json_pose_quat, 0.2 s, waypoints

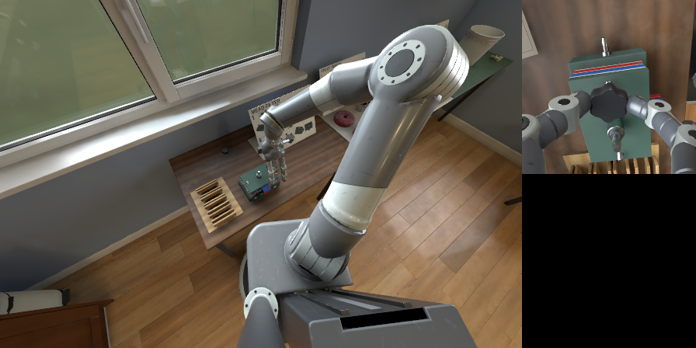R 481 58 892, 0 0 -100, -96 -26 0, 35, tips 0 -30 175, 30 94 176, 0 28 177, -30 95 176. Base. Camera 8 150 1605, 51 -5 -86, -9 -100 0
{"arm": {"position": [0.481, 0.058, 0.892], "rotation": [0.000, 0.795, -0.607, -0.002], "gripper": 0.035, "thumb": [0.000, -0.030, 0.175], "index": [0.030, 0.094, 0.176], "middle": [0.000, 0.028, 0.177], "ring": [-0.030, 0.095, 0.176]}, "base": [0.000, 0.000, 0.000]}

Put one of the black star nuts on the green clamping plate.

{"arm": {"rotation": [0.000, 0.795, -0.607, -0.001], "gripper": 0.020, "thumb": [0.000, -0.004, 0.165], "middle": [0.000, -0.012, 0.159], "ring": [-0.030, 0.096, 0.176]}}
